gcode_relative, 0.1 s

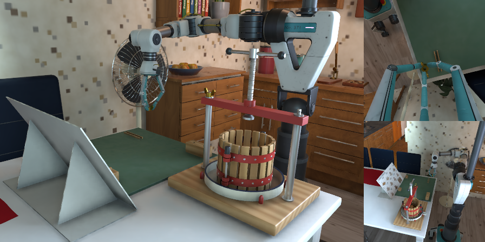R 284 -540 898, 1 -1 -100, 64 -76 1, 15, tips 0 -11 199, 12 8 199, -14 8 199. Base. Camera 1263 419 1234, -75 -60 -28, -63 78 2

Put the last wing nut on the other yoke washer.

G91 G1 X0.8 Y27.9 Z10.3 A-0.1 B0.0 C3.2 S0.4
